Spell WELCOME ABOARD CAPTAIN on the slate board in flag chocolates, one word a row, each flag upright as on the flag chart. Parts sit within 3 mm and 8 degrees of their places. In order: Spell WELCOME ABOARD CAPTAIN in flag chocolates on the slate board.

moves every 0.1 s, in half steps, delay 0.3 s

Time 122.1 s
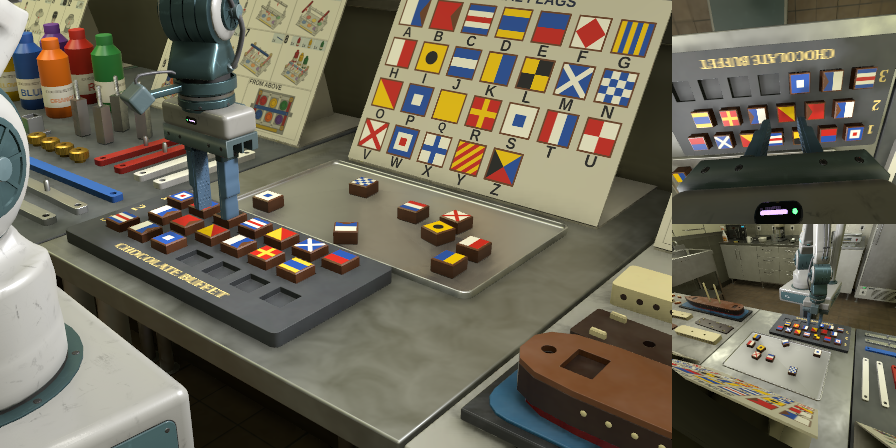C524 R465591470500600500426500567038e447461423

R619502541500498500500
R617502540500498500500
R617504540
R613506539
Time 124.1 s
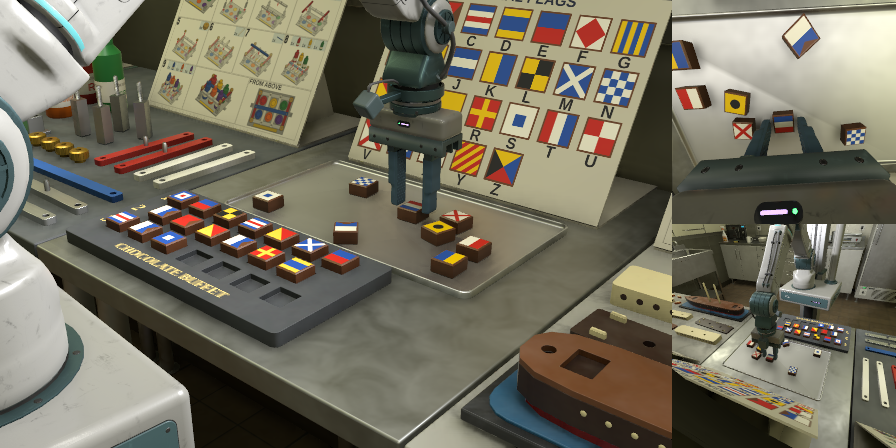C524 R523600490500600500424500565038e479488435

R501498498500500500462
hold
hold
R500500500
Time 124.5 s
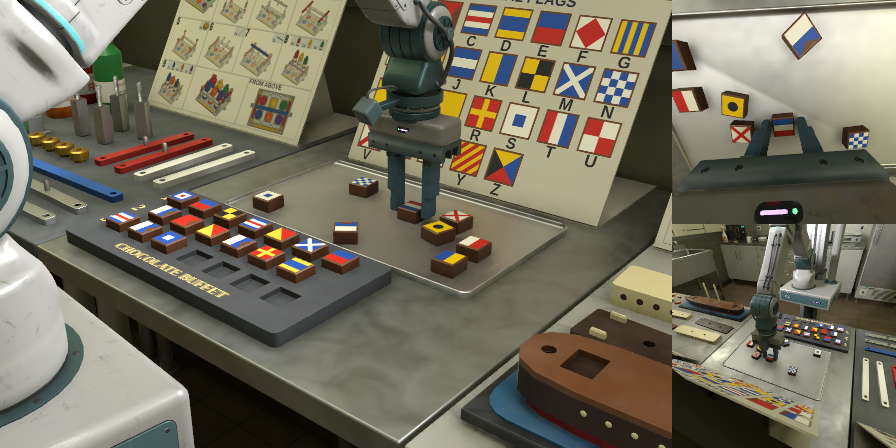C524 R523601490500600500424500565037e479489436

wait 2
R500486500
R500470500
R497454500500498500500
R489448494500494500500
R464454481500476500500
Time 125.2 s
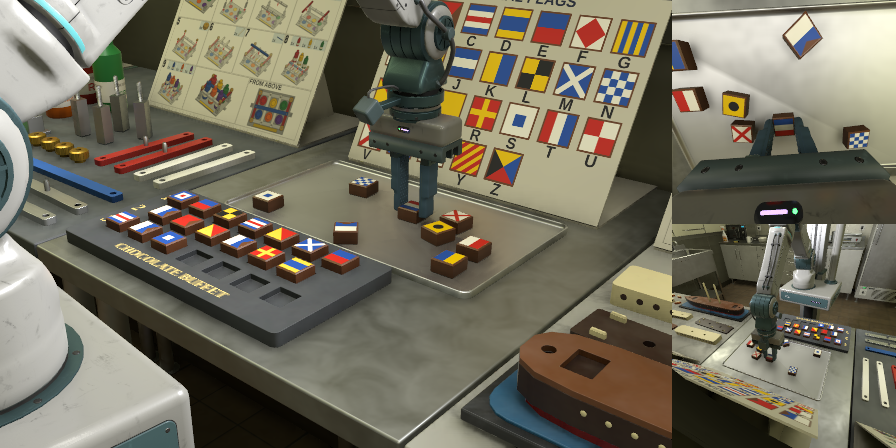C524 R523601490500600500424500565029e479489436

R435466467499458502500
R404480451499438502500
R387492441498426499500
R378498436498418499500
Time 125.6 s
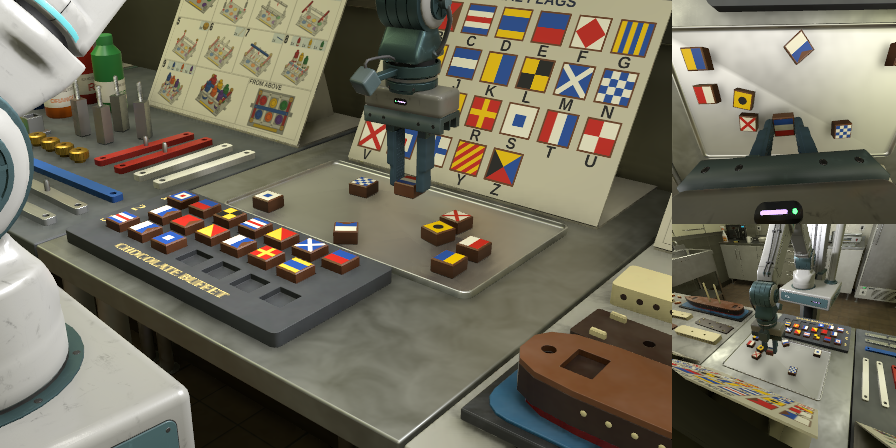C524 R520591489500600500420500560029e476482432

R375500437499418502500
R375500437499418502500
R376500435499418502500
R378502436499418502500
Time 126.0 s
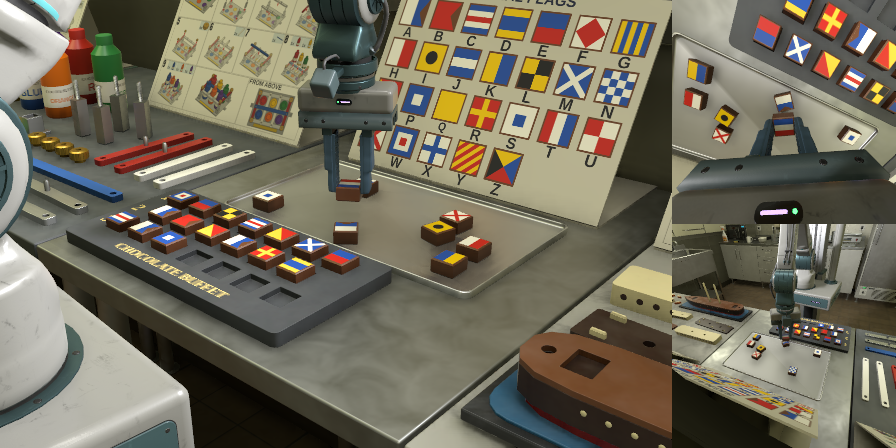C524 R499589478501600500401501515029e468469423

R381506439499422502500
R398512446500434500500
R420514460500448500500
R452516477499470502500
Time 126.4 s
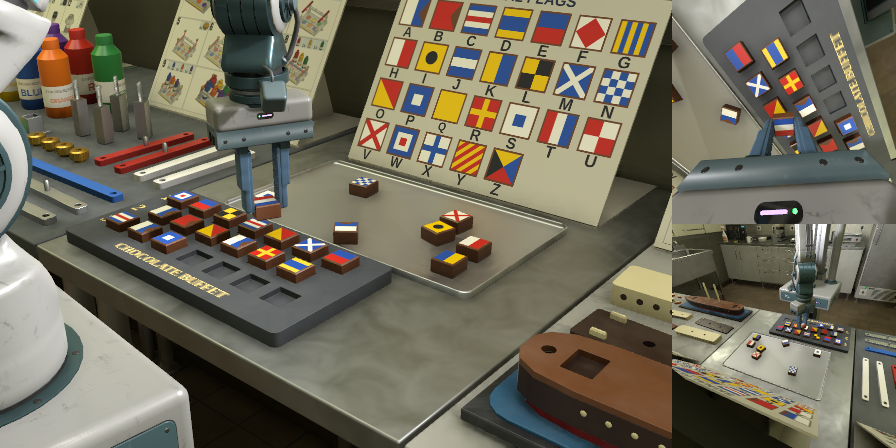C524 R474589465500600500409500458029e460460414

R482516491499488502500
R497512498
R500506500
R500502500500500500500
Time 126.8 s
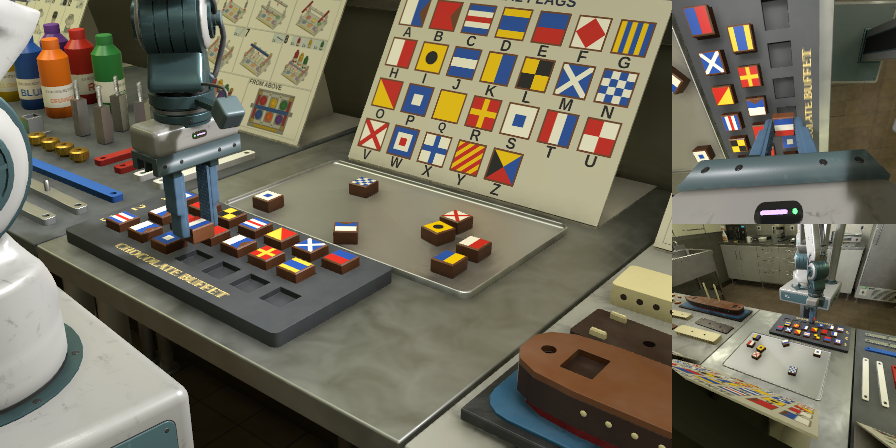C524 R457592456500600500431500428029e455457412

hold
hold
hold
R501508498
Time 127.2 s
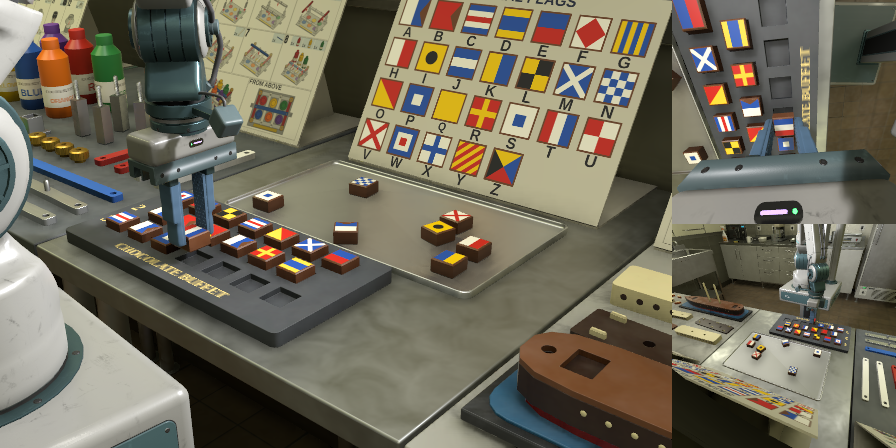C524 R457594456500600500432500427029e455458414

R501518498500498500500
R501524498
R500524500
R500518500
R500510500
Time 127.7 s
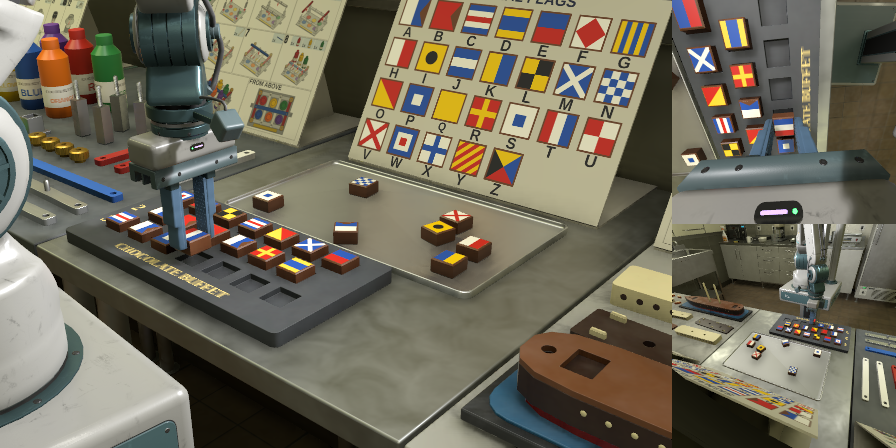C524 R457595456500600500432500427029e456459415

R501504498
hold
R500500500
hold
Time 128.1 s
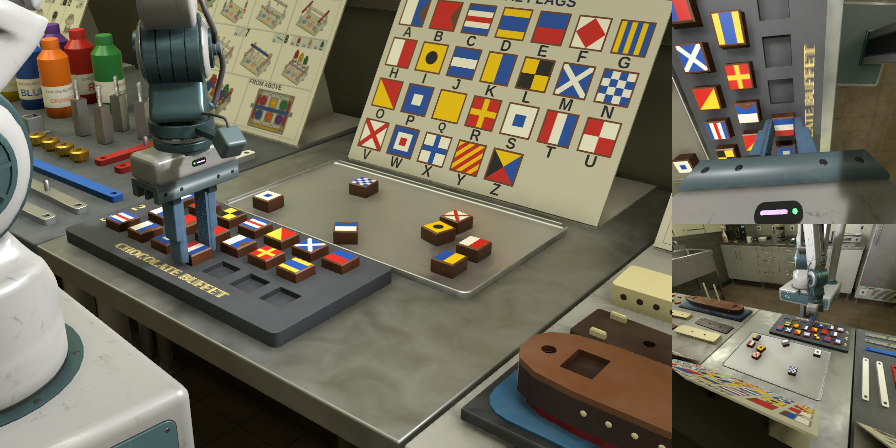C524 R457599456500600500432500426029e456461418

hold
R500500500500500500510
R500500500500500500509
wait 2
R500496500
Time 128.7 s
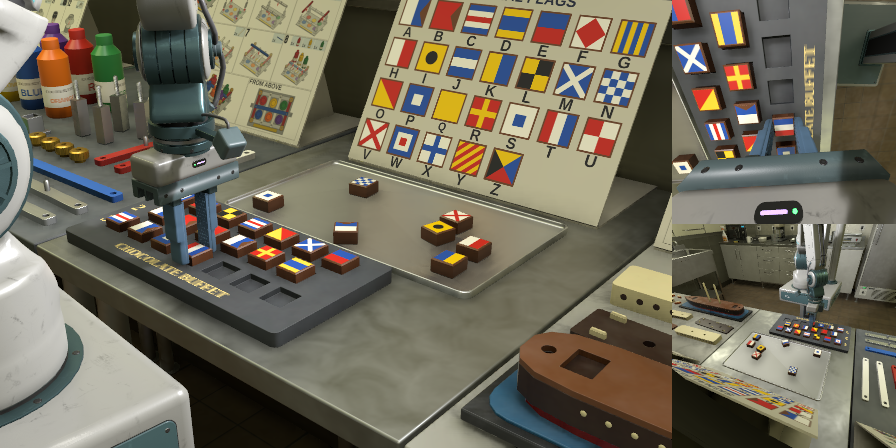C524 R457599456500600500432500426032e456461418

R500486500
R502476501
R504468501
R523470510500490500500
R553476522500476500500
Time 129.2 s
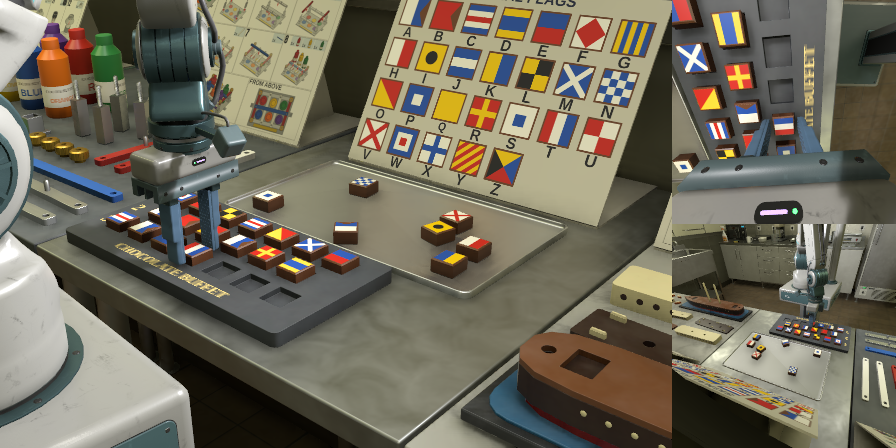C524 R457598456500600500432500426038e456461418

R587484537500462500500
R614492548500452500500
R627500555500446500500e581540505
R631508555500442500500
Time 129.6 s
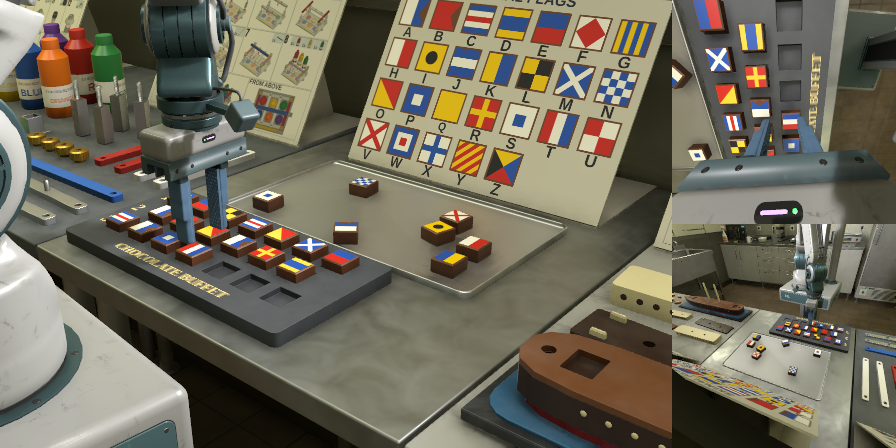C524 R461592458500600500438500422038e459459413

R619512551501446498500
R599516541501456498500
R566516529501470498500
R532516514
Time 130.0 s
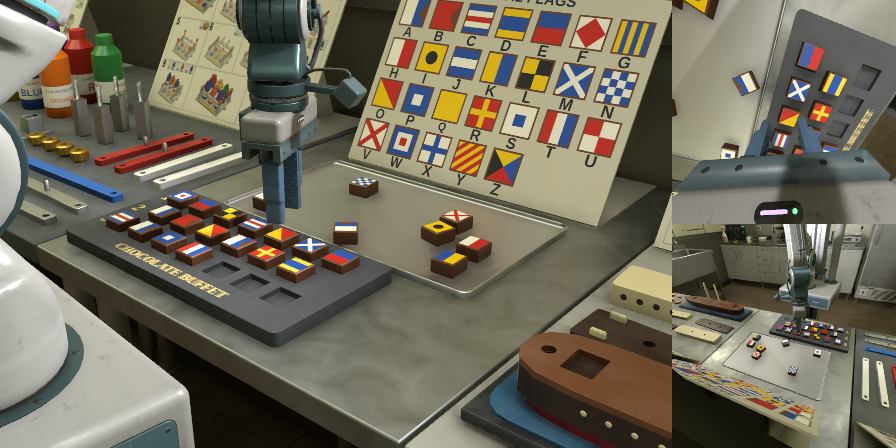C524 R486592469500600500470499405038e474466413

R509512504501496498500
R500508500
R500504500500500500500
hold
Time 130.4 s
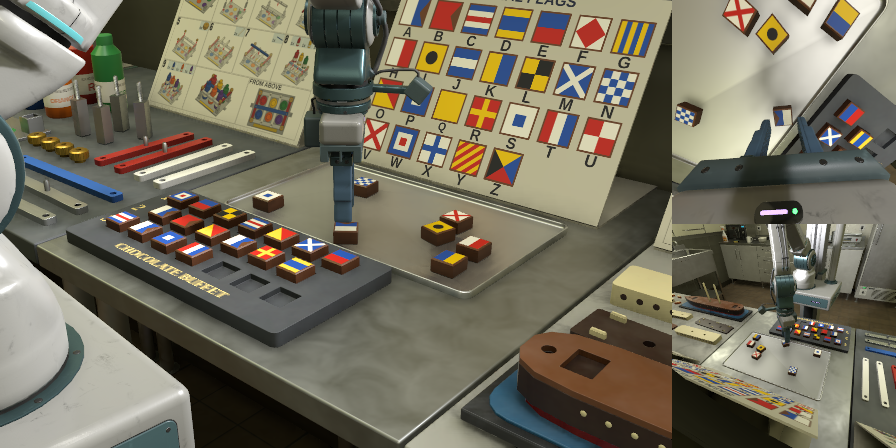C524 R500595475500600500492500400038e485475414

hold
hold
R498512499
R498524499
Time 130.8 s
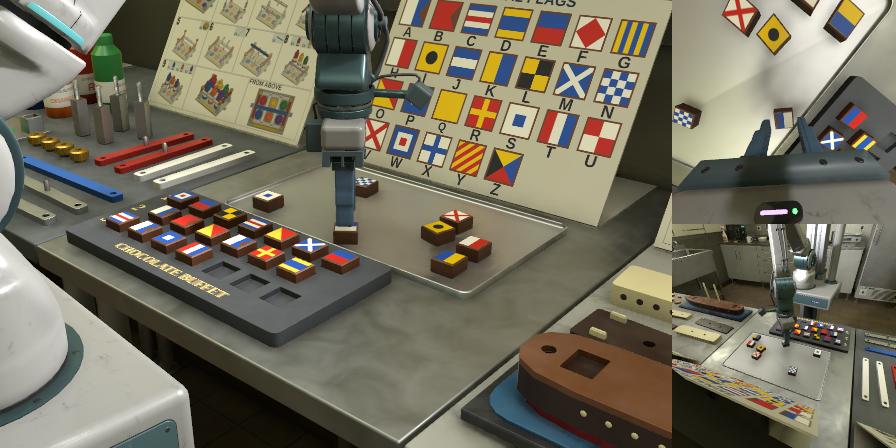C524 R501596475500600500492500400038e485475415

R500528500
R500522500
R500512500
hold
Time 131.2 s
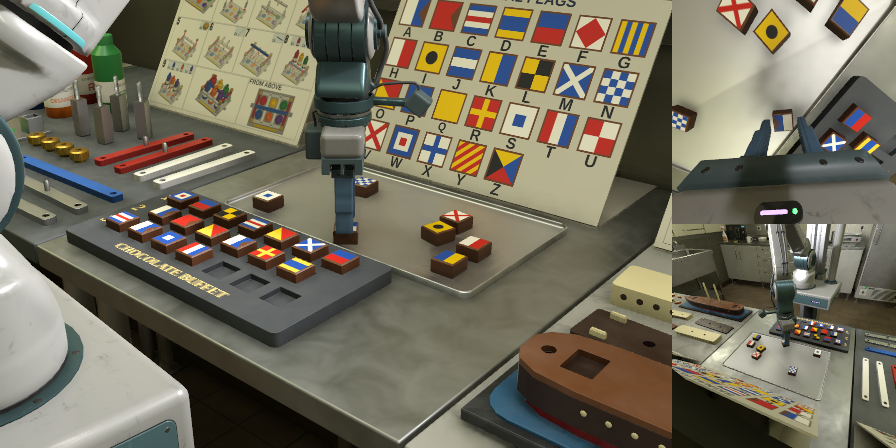C524 R501599475500600500492500400038e486476416

hold
R500500500500498500462
hold
R500500500500500500500
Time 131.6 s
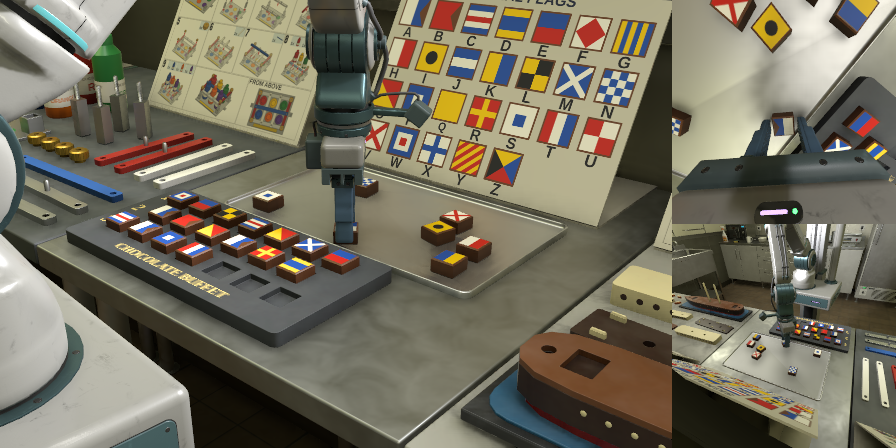C524 R500601475500600500492500400038e487478417

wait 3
R500486500
R500470500
R498454499500502500500
R495450496500506500500
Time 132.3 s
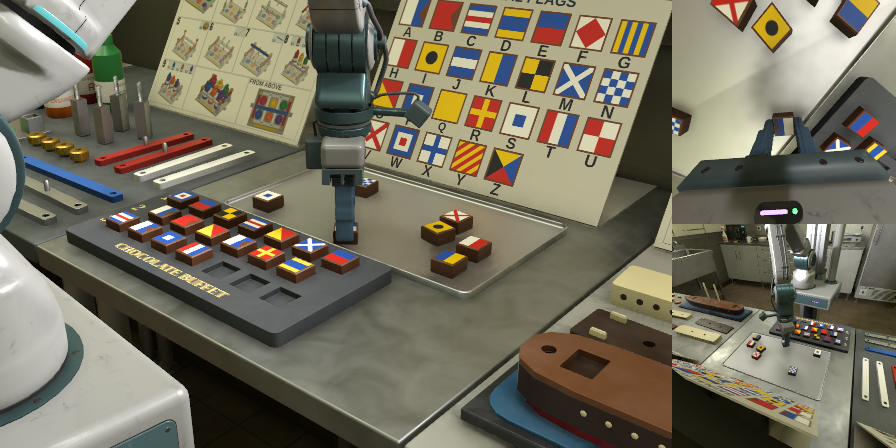C524 R500601475500600500493500400029e487478417

R486456489500524500500
R476466482500546500500
R465480474500568500500
R457492468500580500500
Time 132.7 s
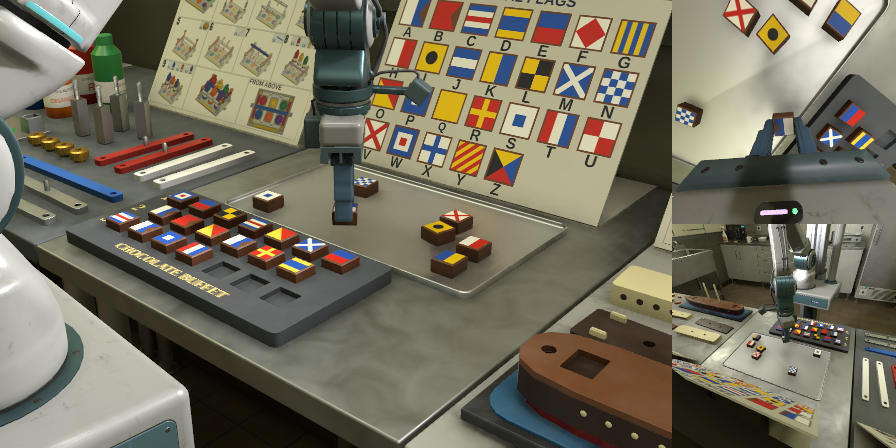C524 R500594475500600500491500400029e484474414

R453498463499586502500
R453498463499586502500
R453500463499588502500
R452500464500588500500
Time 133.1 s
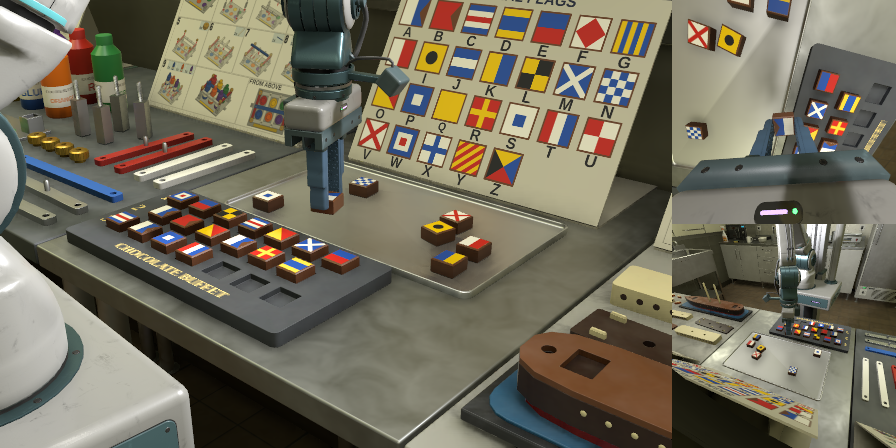C524 R494589470500600500451500413029e475467412

R452500464500588500500
R452498464500586500500
R453498463500586500500
R452500464500588500500
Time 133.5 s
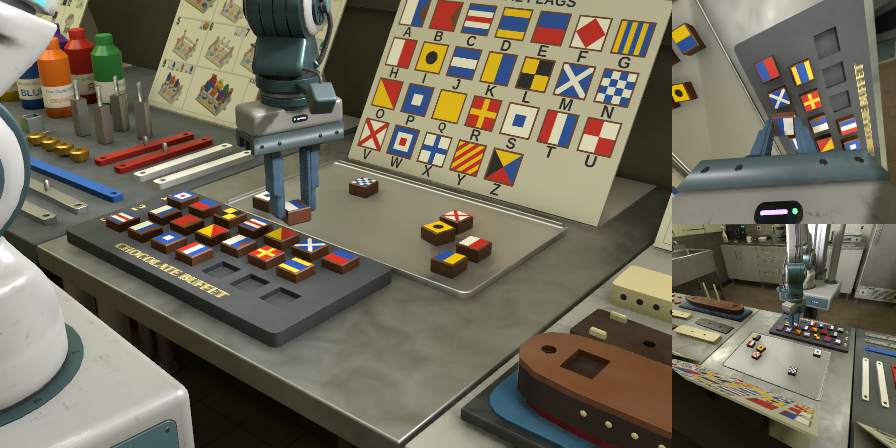C524 R484589462500600500410500457029e465461412

R452504464499588502500
R454506465499584502500
R463512470500572500500
R471514476500556500500
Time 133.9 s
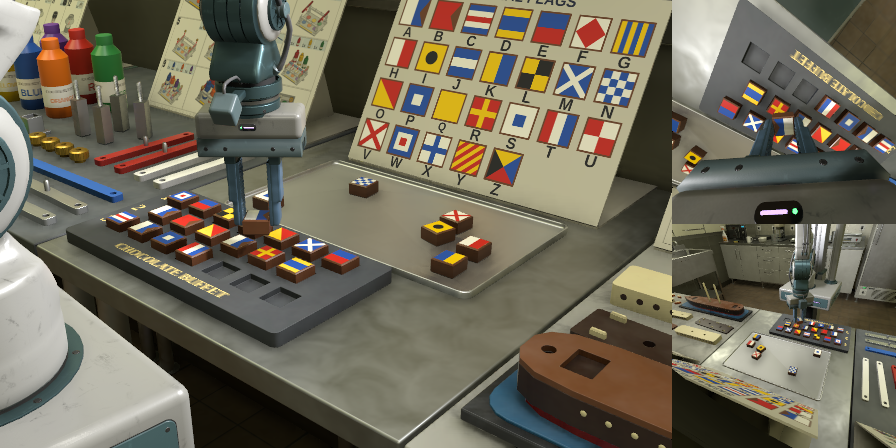C524 R474589455501600500401501517029e455457411

R482516487500534500500
R492514494500514500500
R497510498500504500500
R500506500
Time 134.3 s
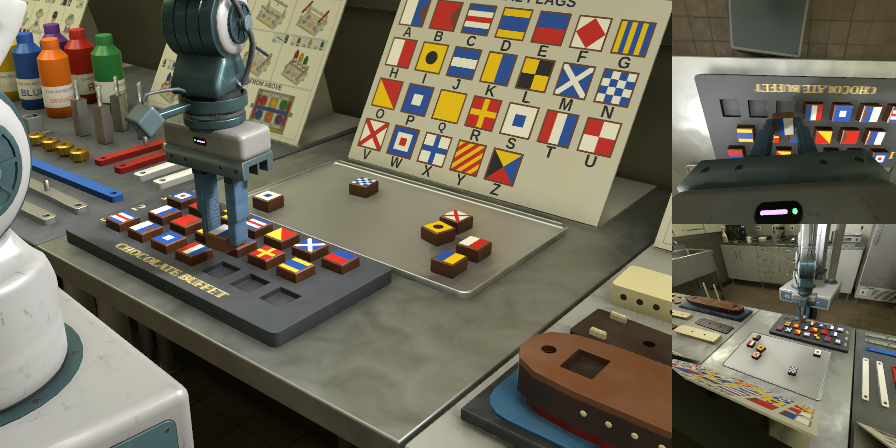C524 R466591449500600500422500563029e448455412

hold
hold
hold
R500508500
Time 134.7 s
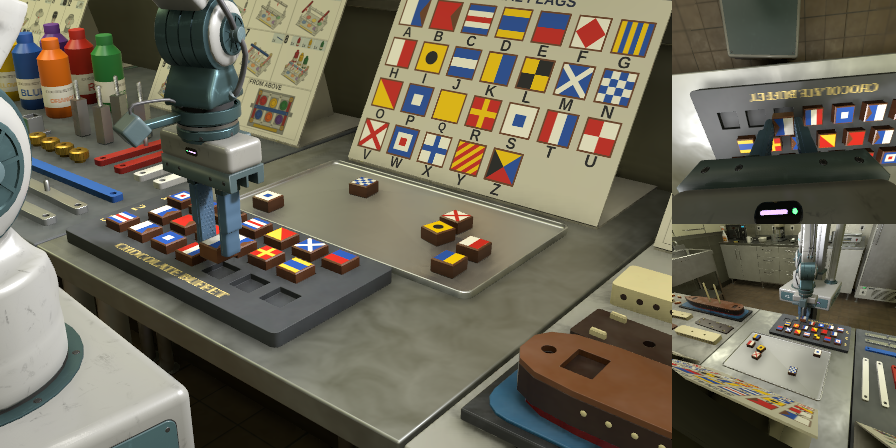C524 R465593448500600500427500568029e448456413

R500518500
R500526500
R500524500
R500518500
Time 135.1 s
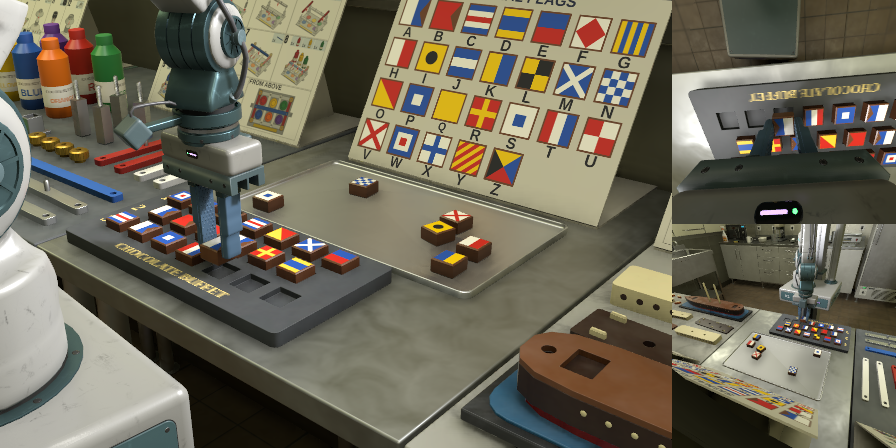C524 R465595448500600500427500568029e448456414

R500510500
R500504500
hold
hold
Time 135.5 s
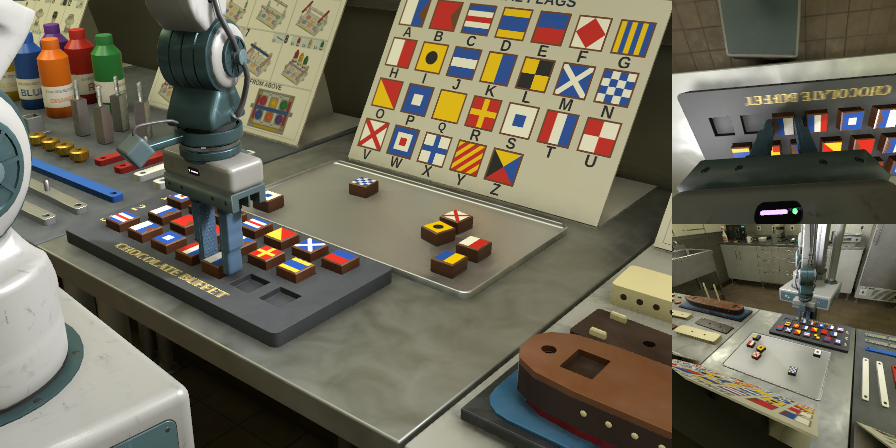C524 R465599448500600500427500568029e450459418

R501500498500500500510
R500500500500500500509
R500500500
hold
R500496500
